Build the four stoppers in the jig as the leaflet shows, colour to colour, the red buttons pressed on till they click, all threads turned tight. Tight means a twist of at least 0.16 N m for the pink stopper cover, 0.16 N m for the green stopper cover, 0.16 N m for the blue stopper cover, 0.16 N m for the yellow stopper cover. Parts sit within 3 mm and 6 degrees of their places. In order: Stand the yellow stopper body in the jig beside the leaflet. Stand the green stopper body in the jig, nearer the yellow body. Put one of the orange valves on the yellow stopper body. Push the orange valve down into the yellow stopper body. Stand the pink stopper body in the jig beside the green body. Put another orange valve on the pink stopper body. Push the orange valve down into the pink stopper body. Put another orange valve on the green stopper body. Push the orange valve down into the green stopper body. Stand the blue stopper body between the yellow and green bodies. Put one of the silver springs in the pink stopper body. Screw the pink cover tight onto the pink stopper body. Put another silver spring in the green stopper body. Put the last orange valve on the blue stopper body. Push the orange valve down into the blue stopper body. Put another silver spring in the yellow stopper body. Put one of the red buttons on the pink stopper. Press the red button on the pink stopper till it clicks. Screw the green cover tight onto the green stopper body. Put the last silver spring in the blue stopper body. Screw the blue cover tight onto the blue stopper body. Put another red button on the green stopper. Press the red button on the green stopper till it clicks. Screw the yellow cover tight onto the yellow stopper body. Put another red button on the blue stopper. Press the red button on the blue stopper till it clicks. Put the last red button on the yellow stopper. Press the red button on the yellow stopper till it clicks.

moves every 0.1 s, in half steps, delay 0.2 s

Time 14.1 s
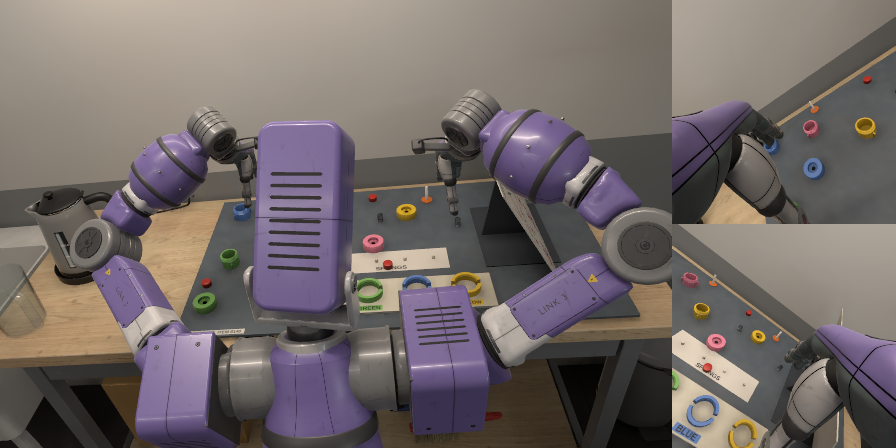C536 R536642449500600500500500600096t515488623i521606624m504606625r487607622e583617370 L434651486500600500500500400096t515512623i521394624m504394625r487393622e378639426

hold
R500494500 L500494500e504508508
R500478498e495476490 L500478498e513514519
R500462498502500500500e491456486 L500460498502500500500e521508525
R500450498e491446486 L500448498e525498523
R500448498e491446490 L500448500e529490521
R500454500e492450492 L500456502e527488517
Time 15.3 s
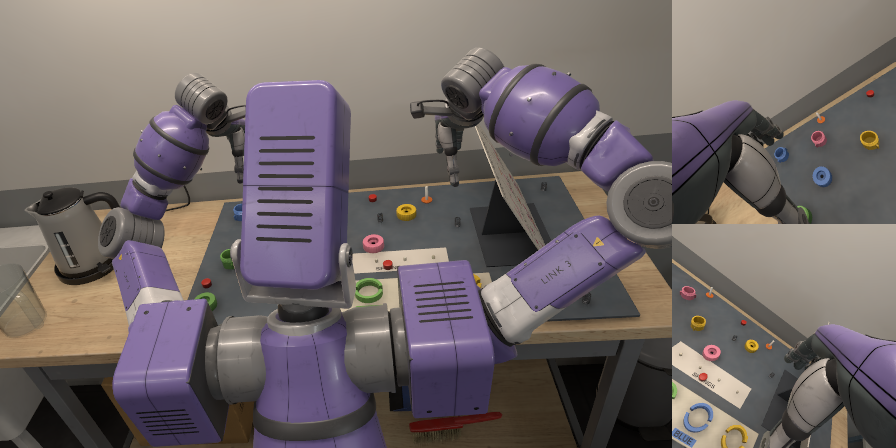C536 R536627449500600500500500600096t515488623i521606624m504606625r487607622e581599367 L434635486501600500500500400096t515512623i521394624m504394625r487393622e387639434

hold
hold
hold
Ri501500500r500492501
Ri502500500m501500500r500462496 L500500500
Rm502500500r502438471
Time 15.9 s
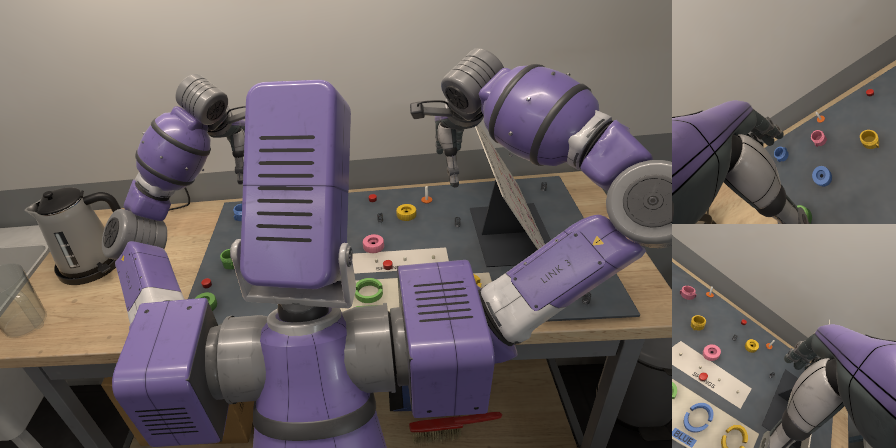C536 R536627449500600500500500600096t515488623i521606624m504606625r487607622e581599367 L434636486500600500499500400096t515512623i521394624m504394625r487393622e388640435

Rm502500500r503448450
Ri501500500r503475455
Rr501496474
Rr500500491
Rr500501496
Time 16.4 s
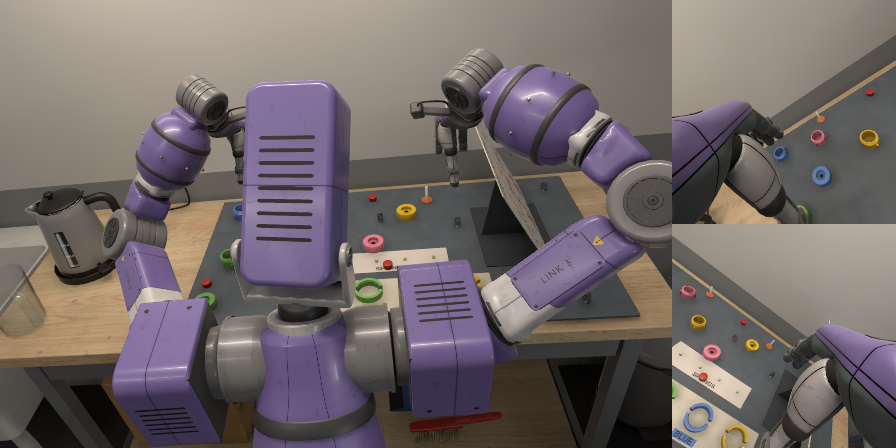C536 R536627449500600500500500600096t515488623i523606624m506606625r490541583e581599367 L434636486500600500499500400096t515512623i521394624m504394625r487393622e388640435

hold
Rr500500499 Li501500500r500508501
Li502500500m501500500r500538496
Li502500500m502500500r502562471
Lr502552451
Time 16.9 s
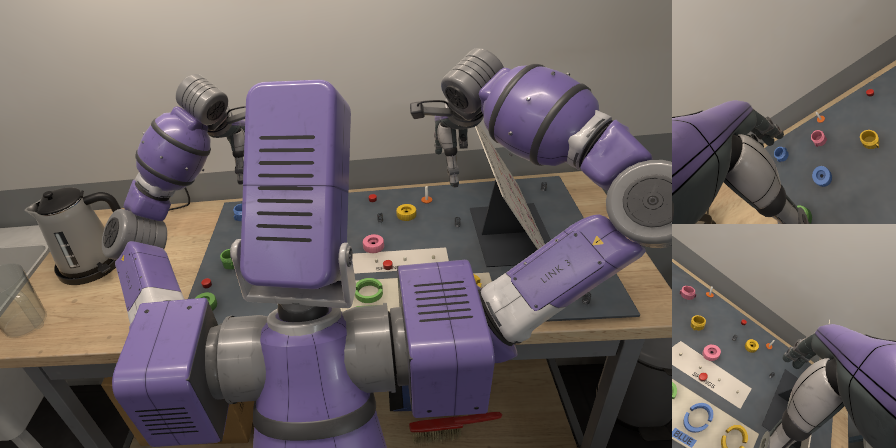C536 R536627449500600500500500600096t515488623i524605624m506606625r490540566e581599367 L434636486500600500500500400096t515512623i522395624m504394625r487399622e388640435

Lr503525455
Lr501504474
Lr500500491
Lr500500496
R502500498 Lr500500498
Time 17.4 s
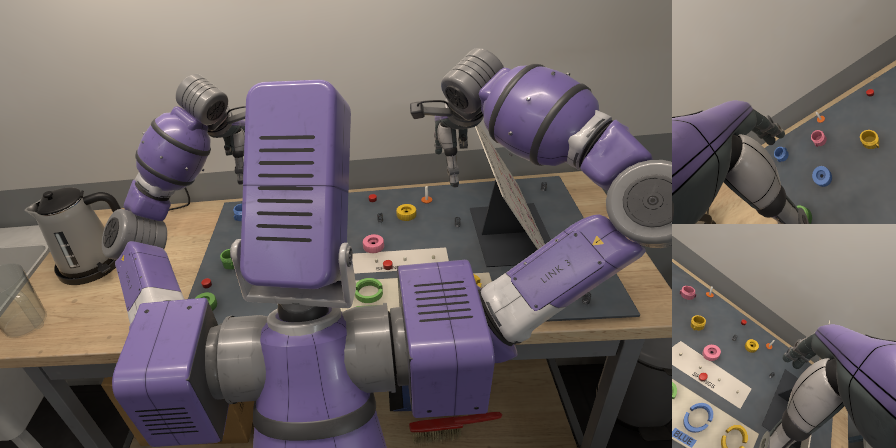C536 R536627449500600500500500600096t515488623i524605624m506606625r490540566e581599367 L434636486500600500500500400096t515512623i523394624m506394625r490460569e388640435

R508502496
R515504489498496498500e507506488
R527506481496494498500e511512477
R537510472496490498500e514520469
R540514466496486498500e518528463
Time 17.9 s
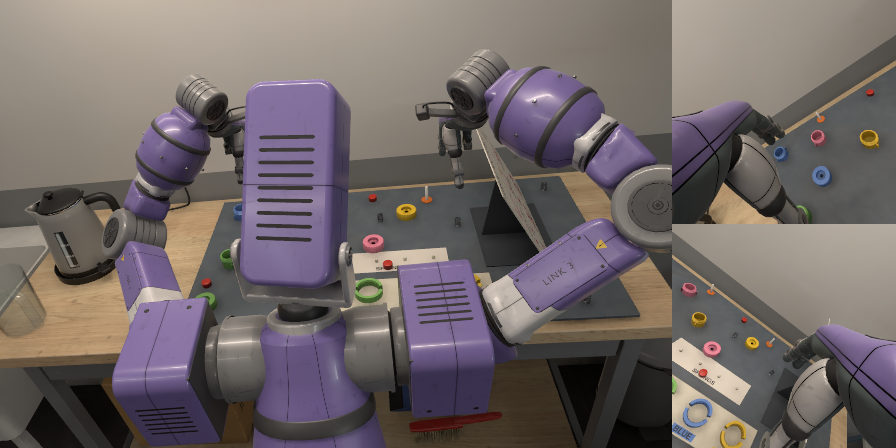C536 R539628448501600499499501600096t515488623i524605624m506606625r490540566e582600366 L434636486500600500499500400096t515512623i523394624m506394625r490460566e388640435

R542518460496482498500e522536461
R542524456494478498500e524542461
R538530456494474500500e524550465
R528534457494468502500e522554469
R520538459496462502500e523556475
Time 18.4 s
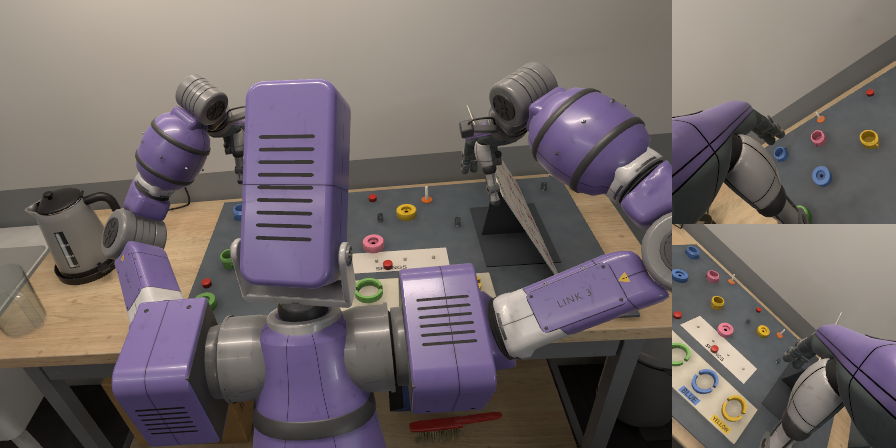C536 R550633437502600495482505598096t515488623i524605624m506606625r490540566e587609356 L434636486501600500499500400096t515512623i523394624m506394625r490460566e388640435

R510538463498458502500e521556483
R500536470500456502500e520556493
R495534474502456504500e516552501
R489530479502458504500e514546507
R485526483504462502500e511538513
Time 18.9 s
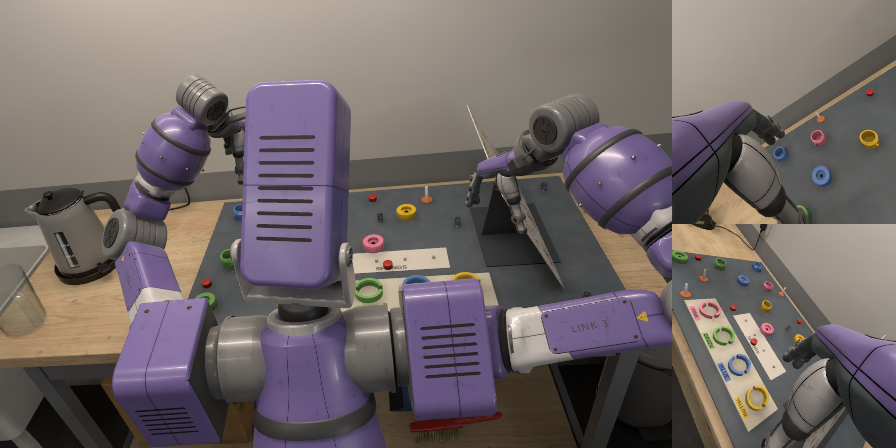C536 R553643427501600495447505585096t515488623i524605624m506606625r490540566e593625350 L434636486500600500500500400096t515512623i523394624m506394625r490460566e388640435

R485522487504464502500e509532514
R487516491504470500500e507524514
R490510495504478500500e507522512
R492506496502486500500
hold
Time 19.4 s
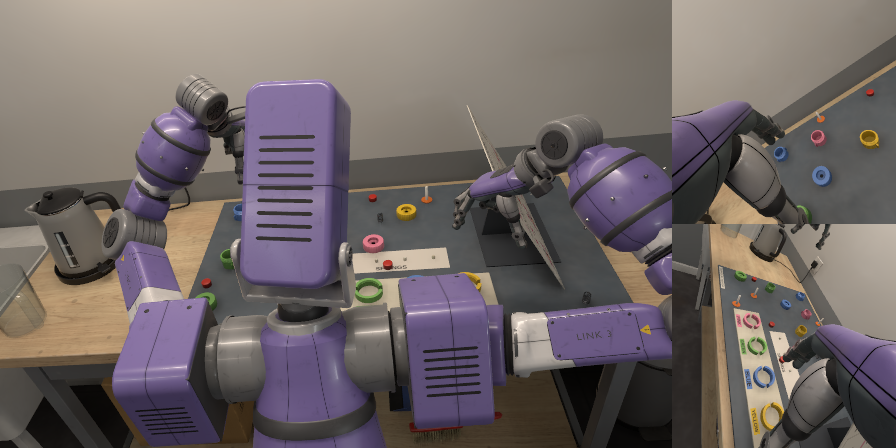C536 R549649424500600499422501563096t515488623i524605624m506606625r490540566e596635352 L434636486500600500500500400096t515512623i523394624m506394625r490460566e388640435

hold
hold
R491484513500494500500t500504501i500493501m500496500 L488518505t500496501i500507501m500504500e486504493
R481470525500486500500t500509501i500488501m500491500 L474536509t500491501i500512501m500509500e463508480
R474470537500480502500t500511501i500486500m500488500 L469550516t500489501i501514501m500512500e453510472
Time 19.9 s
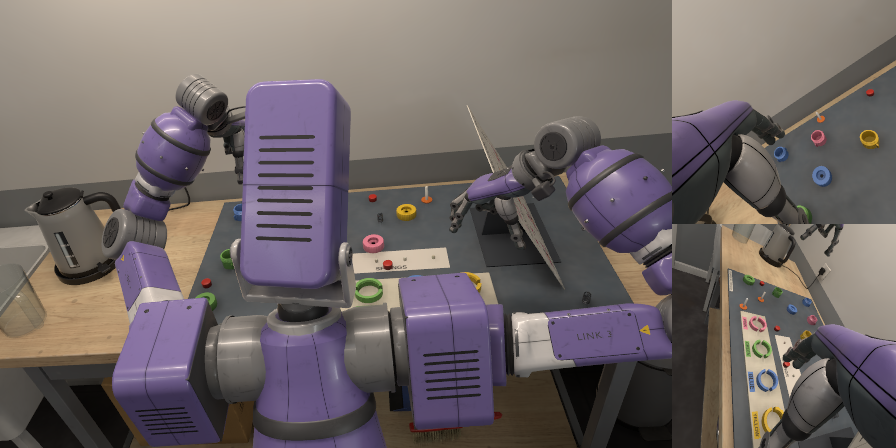C536 R548649423500600500419500559096t515488623i524605624m506606625r490540566e597637353 L434636486500600500499500400096t515512623i523395624m506394625r490460566e388640435

R468474544500476502500t500513500i500489500m500488500e482562663 L469558516t500487500i501512500m500512500e450508469
R459472556500468500500t500512500i500488500m500488500e462536664 L463570514t500488500i500511500m500512500e450518465
R448470571500460498500t500512500i500494500m500488500e446500651 L453586516t500488500i500504500m500512500e452538464
R436468583500456498500t500506500i500495500m500495500e439470627 L445600521500500500500t500494500i500504500m500505500
R435468590500454500500t500504500m500496500e437448601 L445606521t499500500i500500499
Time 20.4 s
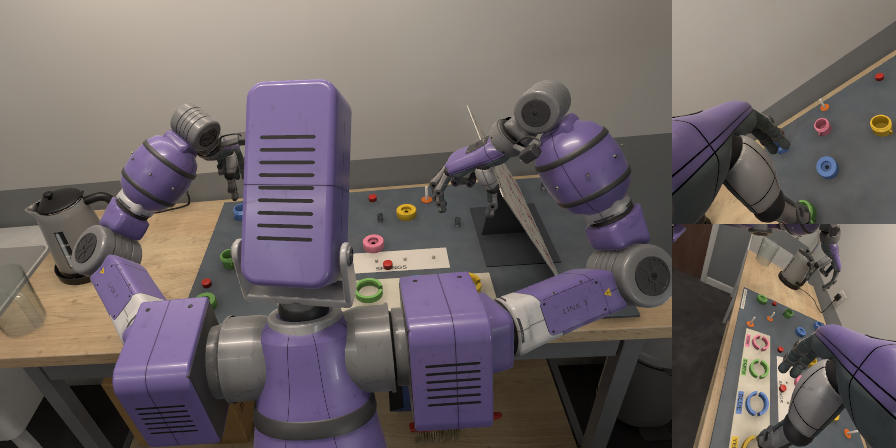C536 R540640436499600500407499538064t515506624i524584625m506588625r490540566e594649391 L425652490500600500500500400065t515494624i524416626m506412625r490460566e376644427

R439470593500458500500t500512499i500493500m500495499r500500499e438436579 L447606519t500487499i499508499m500506499r500500499e468558464
R441478597502464500500t500501500i500499500m500498500r499500500e428444576 L447608519t500498500i500502500m500502500r500499500
R437488597502474500500i500501500r500500501e423450566 L451602519t501489499i500506500m500506499r500500499e483524477
R431502602502484500500i500503500r500500501e419460562 L457596516t500504500i500498500m500499500r500500501e482536471
R431516596502498502500t500498500e425480552 L471578512502502500500i500498500
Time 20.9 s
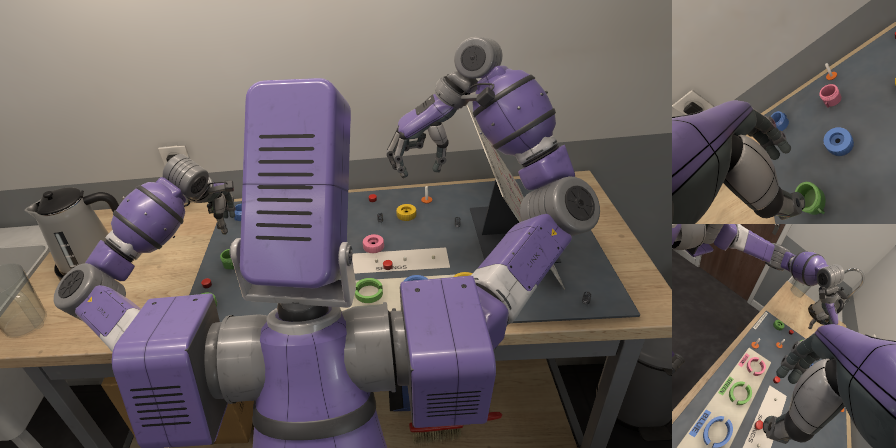C536 R524633458500600499400500503047t515517624i524578625m506580625r490540566e576637419 L412678495500600500499500400048t515483624i523421625m506420625r490460566e366658417

R427530590502508502500 L480562507
R428544584502518500500 L490538505
R428558580502528500500
R430568578502534502500 L500502500
R436572573502534502500
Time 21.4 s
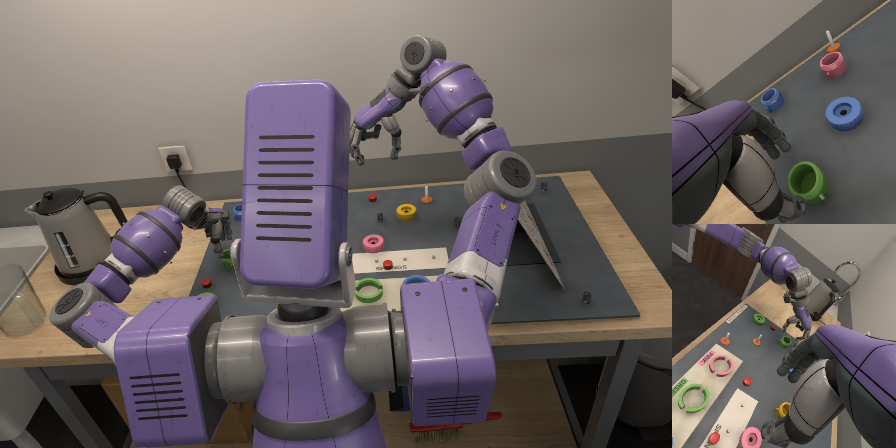C536 R503640485501600499400501505054t515512624i524581625m506581625r490540566e555631433 L404698498500600500499500400053t515487624i524419625m506419625r490460566e363665412

R440578571502536502500
R441582569502536502500
R445588565502534502500
R451594563502534502500
R455600558502530502500
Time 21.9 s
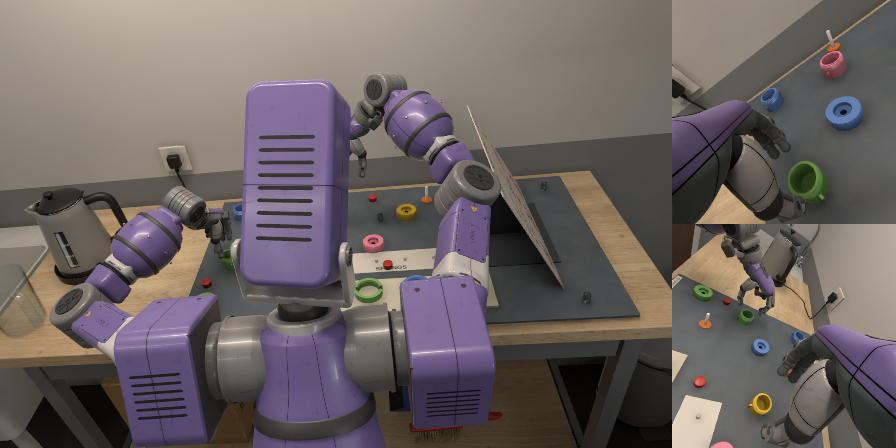C536 R487657503501600499406501533054t515512624i524581625m506581625r490540566e543638439 L404698498500600500499500400053t515487624i524419625m506419625r490460566e363665412

R461604550502526502500
R468604542502522502500
R480600531502516502500e482538501
R487586519502512502500
R495566510
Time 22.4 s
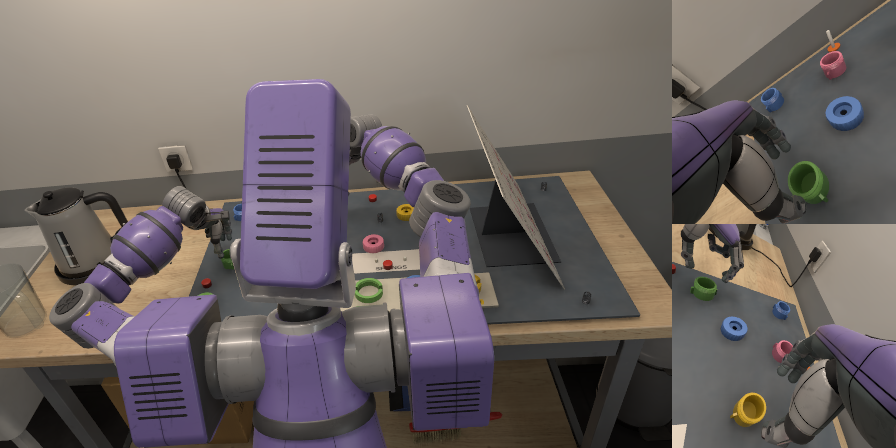C536 R475686518501600499417501556054t515512624i524581625m506582625r490540566e531649443 L404698498500600500499500400053t515487624i524419625m506419625r490460566e363665412

R498542504
R500520502
hold
hold
R498510494
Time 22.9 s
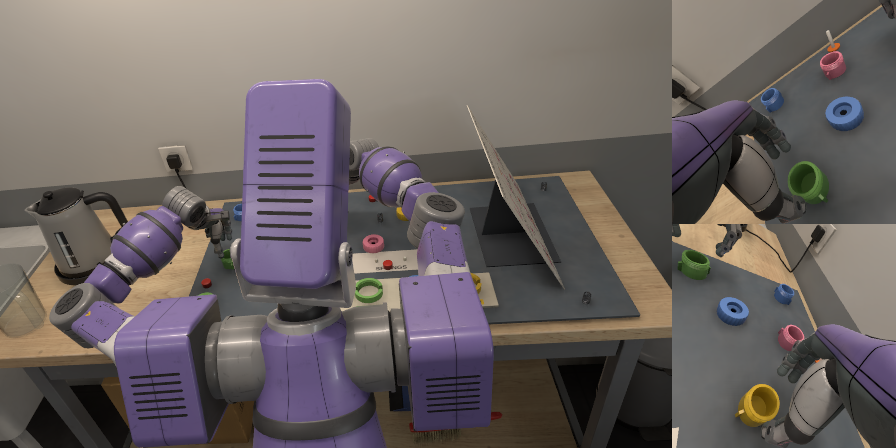C536 R473698520500600500420500560054t515512624i524581625m506582625r490540566e529655443 L404698498500600500499500400053t515487624i524419625m506419625r490460566e363665412

R493522490
R496530494
R498532498t500503500i500497500m500497500
R500524500t500509500i500492500m500492500
R500516500t500502500i500499500m500499500
